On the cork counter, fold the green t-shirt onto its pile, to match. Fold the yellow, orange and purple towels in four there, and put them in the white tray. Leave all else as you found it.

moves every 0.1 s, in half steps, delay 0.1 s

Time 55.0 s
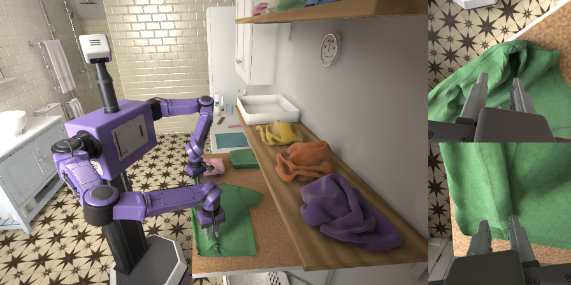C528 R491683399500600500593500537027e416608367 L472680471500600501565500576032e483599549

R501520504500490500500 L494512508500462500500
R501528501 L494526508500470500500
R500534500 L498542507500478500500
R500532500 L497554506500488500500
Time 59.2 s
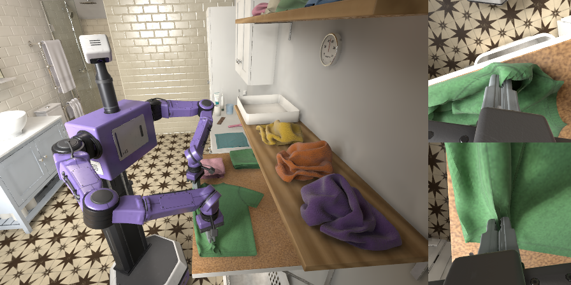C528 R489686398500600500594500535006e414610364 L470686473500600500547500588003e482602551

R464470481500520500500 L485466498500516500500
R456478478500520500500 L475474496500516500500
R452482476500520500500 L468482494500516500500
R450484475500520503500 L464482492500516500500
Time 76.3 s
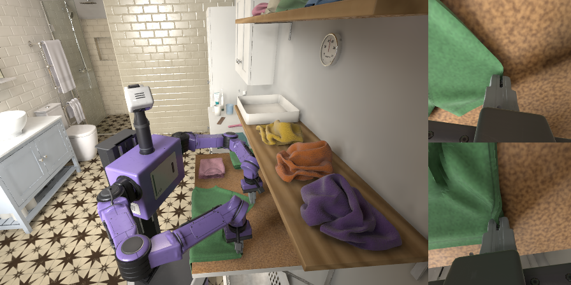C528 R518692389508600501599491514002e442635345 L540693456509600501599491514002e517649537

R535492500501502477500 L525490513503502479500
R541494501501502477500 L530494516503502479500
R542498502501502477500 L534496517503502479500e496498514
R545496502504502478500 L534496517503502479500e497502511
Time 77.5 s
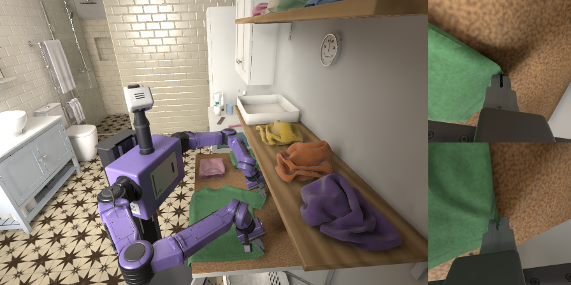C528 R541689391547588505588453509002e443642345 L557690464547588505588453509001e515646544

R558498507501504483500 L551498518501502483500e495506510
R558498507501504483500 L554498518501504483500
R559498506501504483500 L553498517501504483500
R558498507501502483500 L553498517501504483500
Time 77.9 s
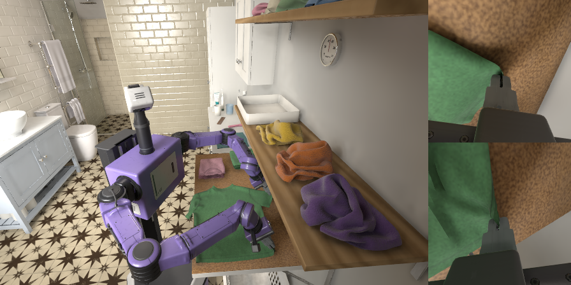C528 R550689392554584504584445507002e446643348 L566689467554584504584446507001e514647546

R558498507501502486500e528514526 L553498517502502485500
R556498506501502489500 L554500516502502487500
R556500506500502492500 L555500513500502492500
R556498506 L553500511499502493500
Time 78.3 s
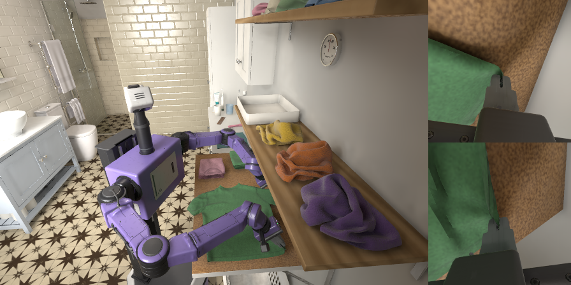C528 R562689393561579504579439505002e453646354 L576689470561579504579439505001e514648547

R556500506500500494500 L552498510
R556498506 L552498510500500494500
R556500506e532508544 L553498508
R555498504499500496500e534508547 L553500508
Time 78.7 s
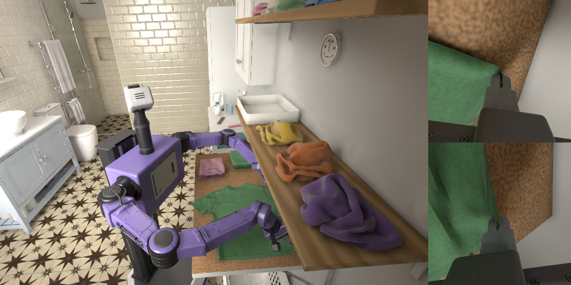C528 R572689394563578504578437505002e459646361 L586689472563577504577437505001e514649545

R547500504 L545500508500500497500
R538498503 L535500506
R523500501500502497500 L520498504
hold
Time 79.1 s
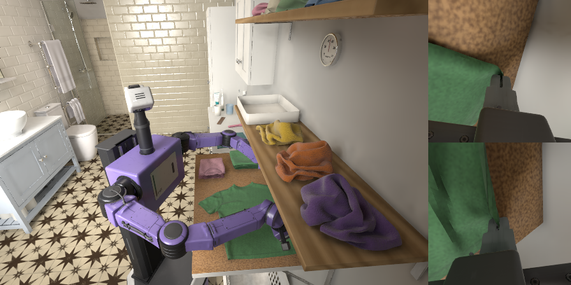C528 R579689395564577504577436505002e464647368 L593689473564577504577436505001e515649543

hold
hold
hold
hold
R499492501500498500500 L497482500500500494500
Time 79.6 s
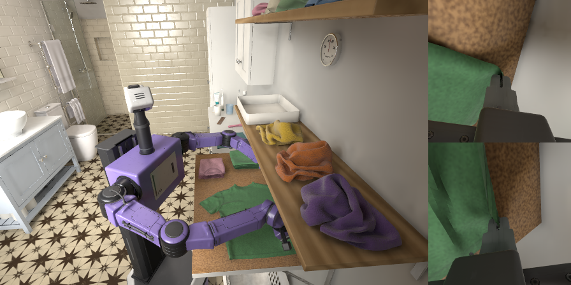C528 R579689395564577504576436505002e464647368 L593689473564577504576436505001e515649543

R497486500 L494462500501500486500
R494480500 L487446498501500480500
R492480500 L480444499501500475500
R489480499 L475448499503500473500e493490519
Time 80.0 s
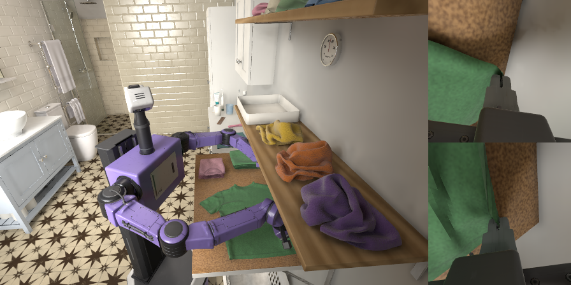C528 R579687395564577504576436505002e463646368 L592683473570571504571430505001e514647545

R486482499 L469450498501500472500e492494521
R485484498 L460454498503498473500e492494521
R482486498 L453456496503500476500
R479486497 L448460496502500482500
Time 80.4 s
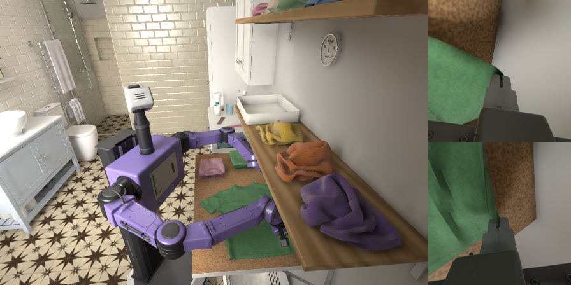C528 R576684395564577504576436505002e462644365 L586674473581558505558419504001e513645549

R476488497 L445462496501500486500
R475488499 L441468497
R472490499e481504476 L437472495
R472492499e481500476 L432478494
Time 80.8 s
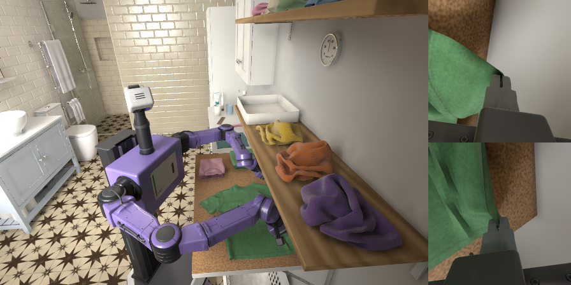C528 R572681394564576504576436505002e459643360 L574667472586551505551414504001e512642552

R470496497e483504478 L430482493501498504500
R470498497 L428488495501498507500
R469498498 L425492495499500511500
R469502498 L422500494499500514500e502488493
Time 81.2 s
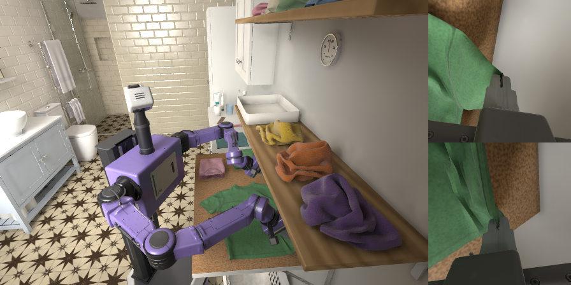C528 R567681394564576504576436505002e456643357 L563664471584553505553415504001e512639552

R469502498 L422506494499500517500
R469504498 L425510495500500518500
R470506497 L427514493500500518500
R472508499 L428520495500500518500
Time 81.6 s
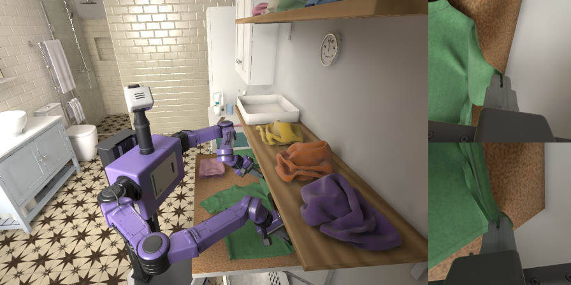C528 R561681394564576504576436505002e452643353 L550665470579561505561421504001e512637551

R472510499 L431526495499498517500
R472512499 L435530497499500517500
R475512499 L439534495499500517500
R477514499 L444538494499500517500
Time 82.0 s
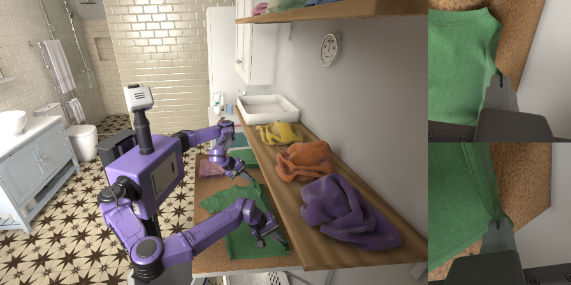C528 R556683393564576504576436505002e448643350 L537670469573569504569427505001e513636549

R480516499 L448542496499500514500e506522486
R482518498 L456546496499500511500
R485518498 L460550498500500508500
R486518499e492512494 L469550498500500506500
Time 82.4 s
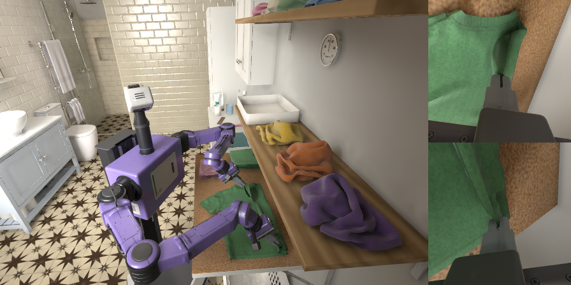C528 R552686393564577504576436505002e445644347 L528678468566575504575434505001e514640547

R489518499e493512495 L473552497500500506500
R492520500e494514497 L482554498
R496516501 L489552499
R499512501 L493536501
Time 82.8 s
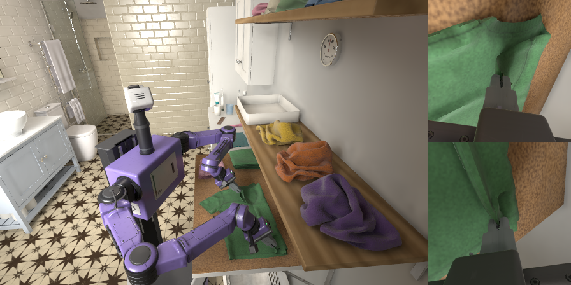C528 R551689393564577504576436505002e444646346 L524687468565576504576435505001e514643546

R500506500 L496518501
hold
hold
hold
hold
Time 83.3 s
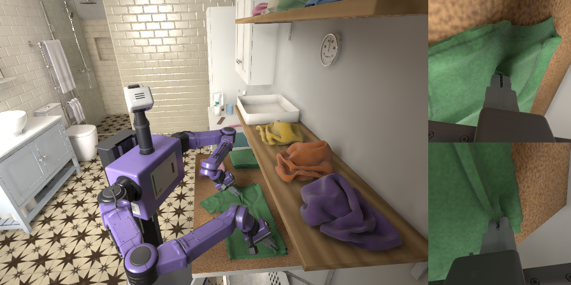C528 R551690393564577504576436505002e444647346 L523690468565576504576435505001e514645546

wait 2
R500500500500500500514 L500500500500500500514
L500500500501500501500
R500498500
R499496501 L500496500
R496494501 L497494500500500503500
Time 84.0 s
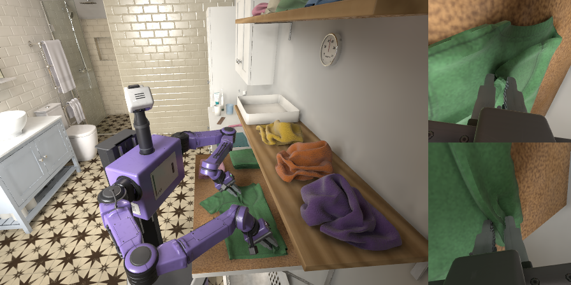C528 R551690393564577504576436505016e444646346 L523690468564577504577436505015e514645545

R489488499501500501500 L492490500500500508500
R480482499501500504500 L486486499499500517500
R473474500499500511500 L479478497499500525500
R469468501498500518500 L475472496498500534500
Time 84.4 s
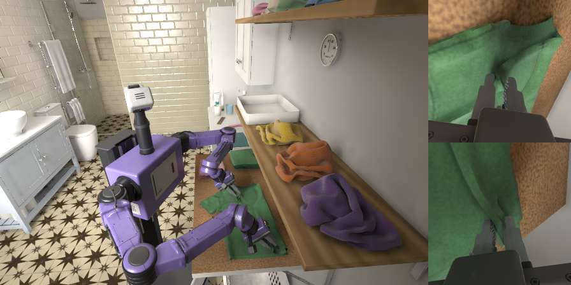C528 R549688393563578505577437505016e443644345 L522688468559581504581441505015e514645546

R469464501497500524500 L472466496498500537500
R467464503499500525500 L473464494497500538500
R470470503499500525500e514474509 L476466494497500535500e500498500
R476478503500500524500e514480509 L481472493498500531500e503504497
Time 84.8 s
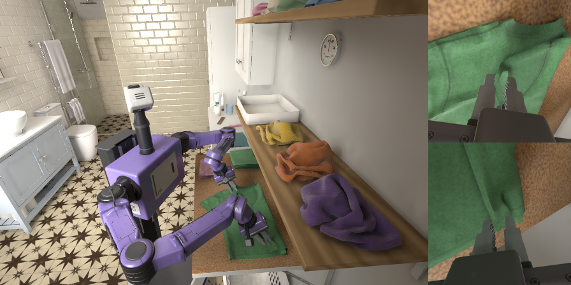C528 R543682393552585504585448506016e444638346 L517682467540592503592460506015e514645546

R487488504499500517500e511486509 L488484495499500520500
Re510494508
hold
hold
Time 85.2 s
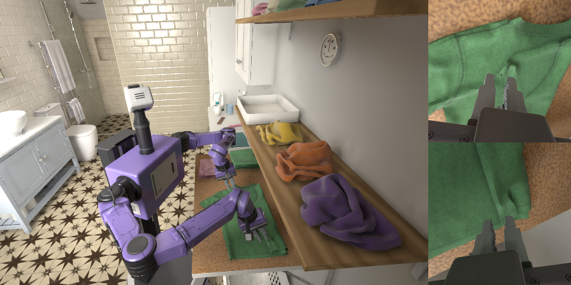C528 R541680393544590503590456506016e445637347 L515680466529596502596471506015e514645546

L500498500
B499500500
B491500500
B477500500
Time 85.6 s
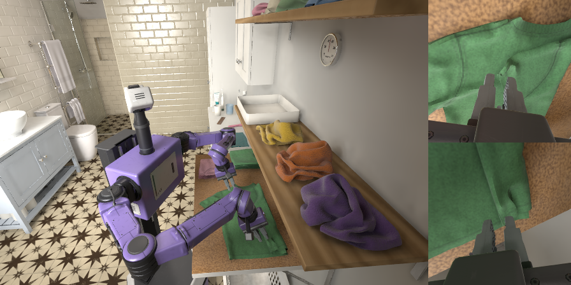C528 R540680394544590503590456506016e444637348 L515680466529596502596471506015e513645546

B461500500
B449500500
B443500499
B444500499
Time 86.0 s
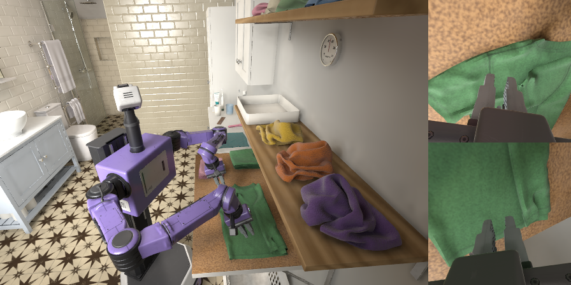C528 R525680400544590503590456506016e433637352 L499679473529596502595471506015e501645551

B452500499
R503502497 B465500500
B482500500
hold
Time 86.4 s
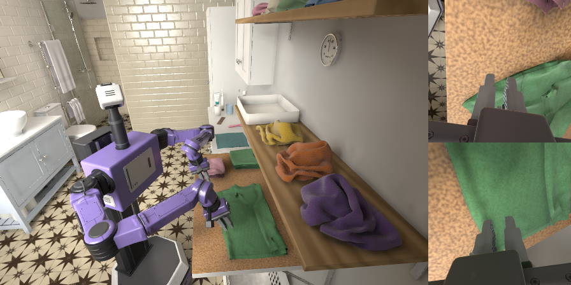C528 R507679407544590503589456506016e412637360 L481679480530595502595470506015e482645559

hold
hold
hold
hold
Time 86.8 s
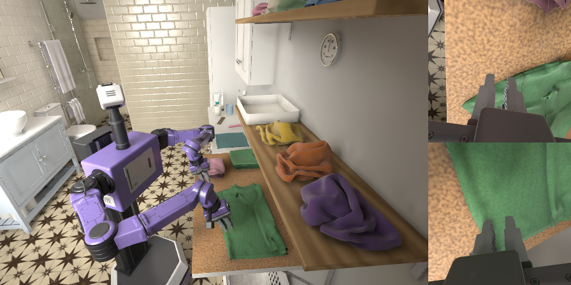C528 R508680406544590503590456506016e413637360 L483680479529596502596471506015e482645559

hold
hold
hold
hold
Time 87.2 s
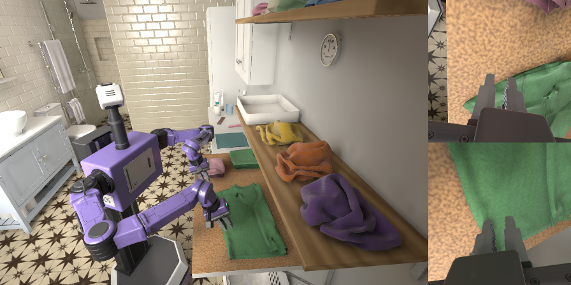C528 R508680406544590503590456506016e413637360 L483680479529596502595471506015e482645559

hold
R501502489500500506506 L498504489498500504506
R504508475499500514500 L496510474500500508500
R507514456499500525500 L492516456499500517500
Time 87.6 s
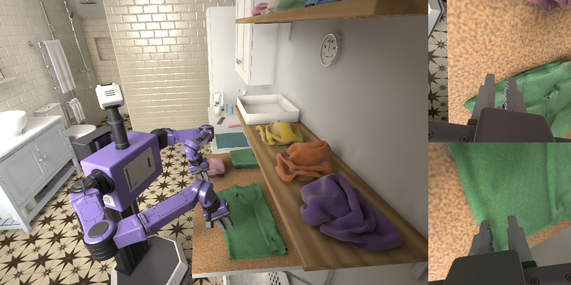C528 R508680405542591503590458506022e413637360 L482680478528596501596472506021e482645558

R506516446498500531500 L490520444499500520500
R505518439497500535500 L489524437499500523500
R506516438497500535500 L489524437499500523500
R506516438497500535500e542500540 L489524437499500523500
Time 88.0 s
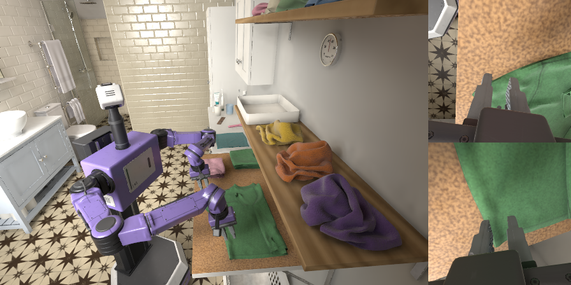C528 R509683394522598502597478507022e418635365 L481684467514599501599486506021e485649547

R506514441498500534500e543506545 L489522437497500521500
R503514449497500530500 L490518447496500520500
R502508460497500524500 L492514459498500515500
R500504476 L494508476498500510500
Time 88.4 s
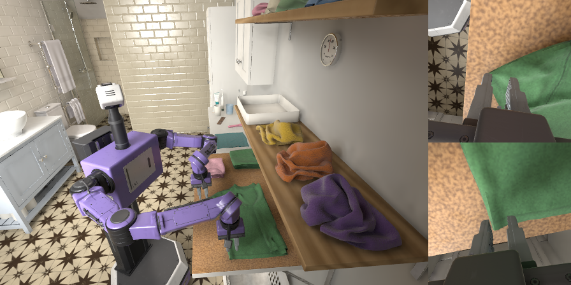C528 R510685385504600501600496507022e424636371 L479687458503600501600497507021e486653539

hold
R500500497
hold
L500500500
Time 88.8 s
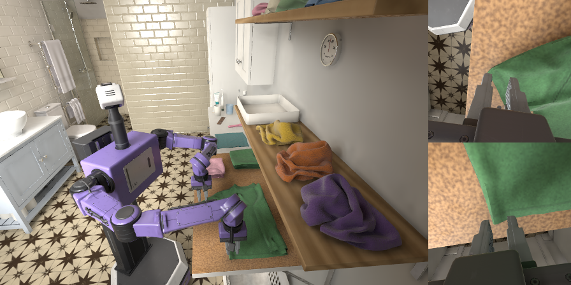C528 R510686383500600500600500507022e427636374 L479688456500600500600500507021e486654537

R501504501 L501502501
R505520506 L500514503
R508538512500502503500 L500528506
R508544512 L500534506
R507540510 L503530503e494524505
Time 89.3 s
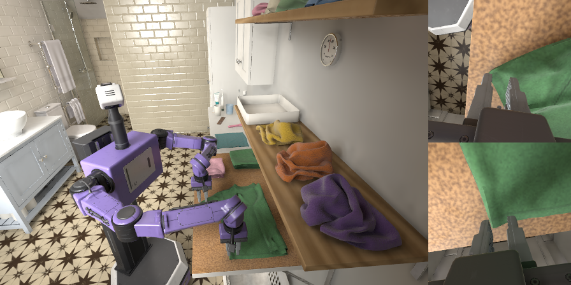C528 R511689384500600500600500506022e427637375 L478690456500600500600500506021e485655537

R503528503 L501522501
R500520500 L499514499
R500510500 L499508499
hold
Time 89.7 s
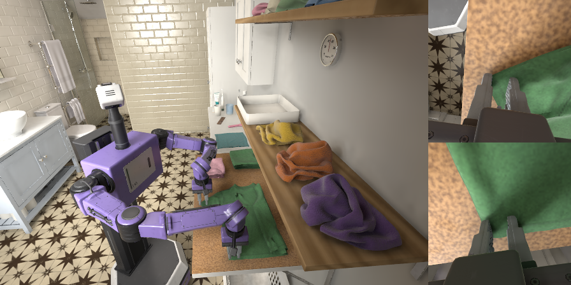C528 R512694385499600500600501506022e429639377 L479694456500600500600500507021e484659538

hold
R500504500500500500495 L500504500500500500495
hold
L500504500500500500495
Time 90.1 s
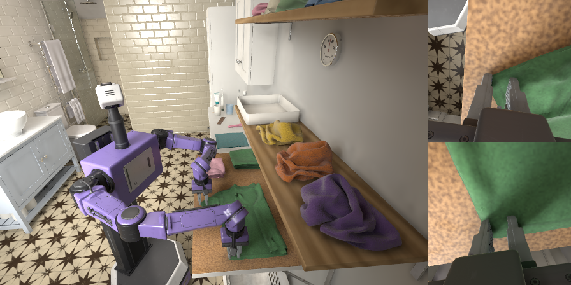C528 R512694385500600500600500506018e428639377 L479695456501600500600499507017e484659538

R500504500500500500495
L500504500501500501497
R500504500500500500496
L500504500501500501497
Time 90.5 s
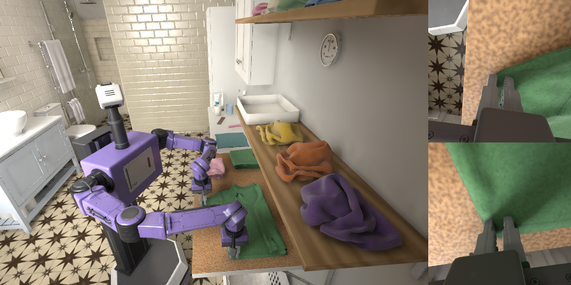C528 R512694386500600500600500506009e428639376 L479695456501600500600499506009e484659538

R499504499500500500497
L500504500500500500497
R501504499501500501497
R501504499
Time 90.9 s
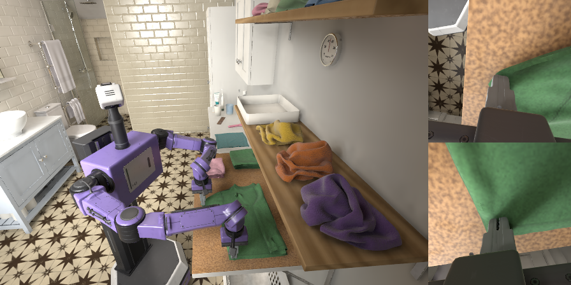C528 R512694386500600500600500506002e428639376 L479694456500600500600500506000e485659538

hold
hold
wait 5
R500498497499498499500 L500498500
R500490497 L500490500500500503500
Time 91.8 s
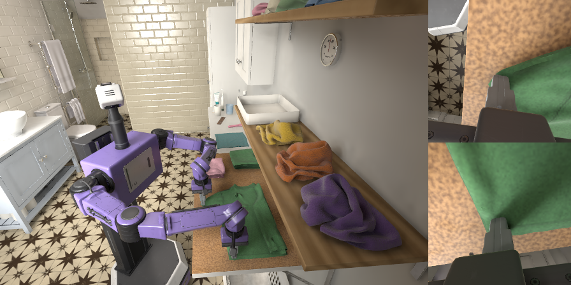C528 R512694386500600500600500506000e428639377 L479694456501600500600499506000e484659538

R501484499 L504484499
R503482500 L508482500501498501500
R501486501 L507486502
hold
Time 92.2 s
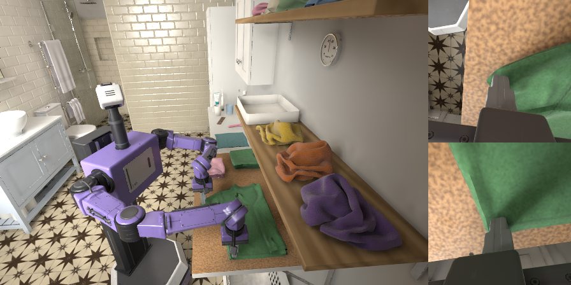C528 R512692385500600499600500507000e428638377 L480692457500600500600500507000e485657538

hold
hold
R503498500500500500538 L504498499500502500538
R507496502501500501500 L508496500
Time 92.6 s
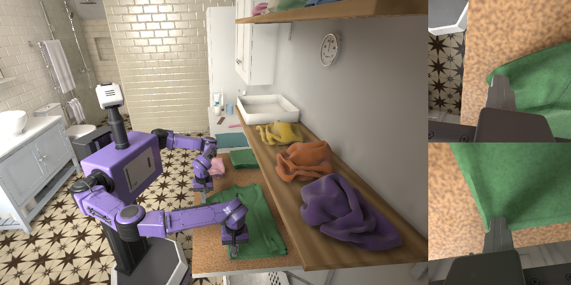C528 R512691385500600500600500507013e428638377 L480691456500600500600500507003e485656538

R507500502 L513500499
R507506502 L513508502
R503514500 L508514500
R503518500 L503518500
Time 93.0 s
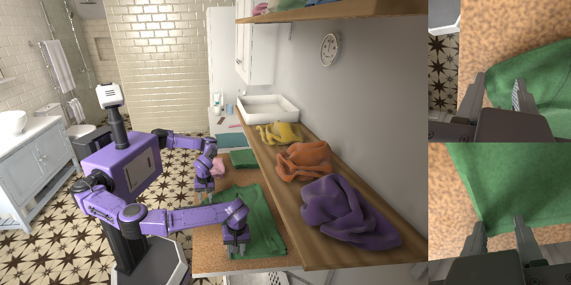C528 R513692386500600500600500507038e430638378 L482692457499600500600500506038e485656538

R500518500 L500518500
R500516500 L500516500
L500510500
hold
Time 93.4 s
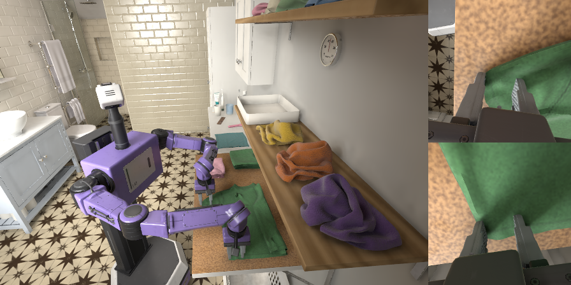C528 R513694385500600500600500507038e430639379 L482695456500600500600500506038e485658538

hold
R500504500500500500497 L500506500500500500497
R500506500500500500496
L500504500500500500497
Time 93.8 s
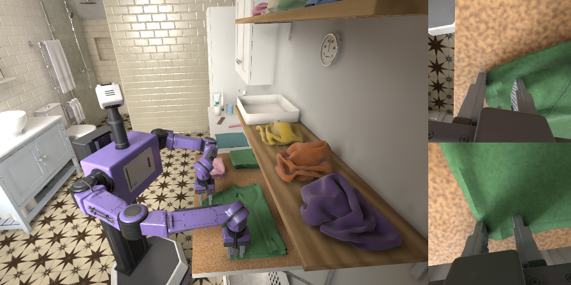C528 R513694386500600500600500507034e430639379 L482695456500600500600500506035e485658538

R500506500501500501497
L501506501500500500497
R500506500501500501497
L500506500501500501497
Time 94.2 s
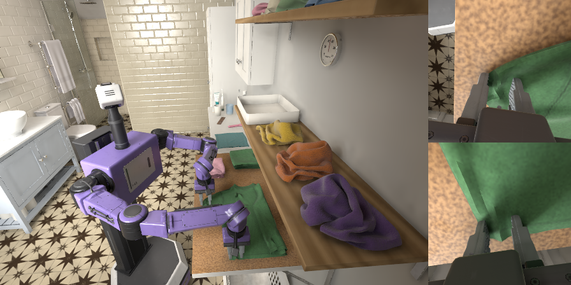C528 R513694386500600500600500507029e430639379 L482695457500600500600500506030e485658538

R500508500500500500497 L500504500501500501500
L500506500501500501497
R500506500500500500497
L500506500500500500497
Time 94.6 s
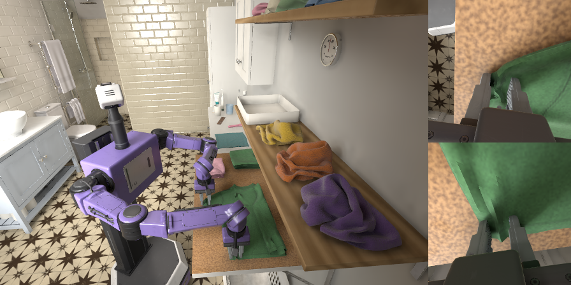C528 R513694386500600500600500507024e430639378 L482695457500600500600500506025e485658538

R501506499500500503497
R501508499 L500504500500500500497
R501508499500500500497
R500506500500500500500 L503506500501500501497
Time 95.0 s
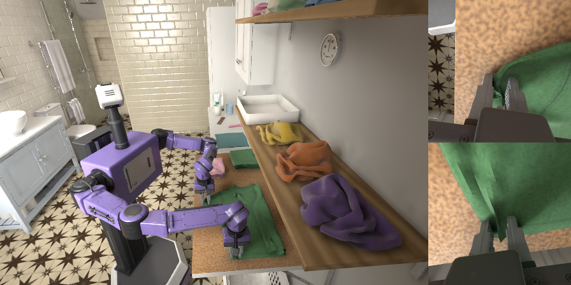C528 R513695386500600500600500507019e430639379 L482694457500600499600500506019e485658539

R500506500500500500497
L501506499501500501497
R501508499501500501497
L500506500500500500497
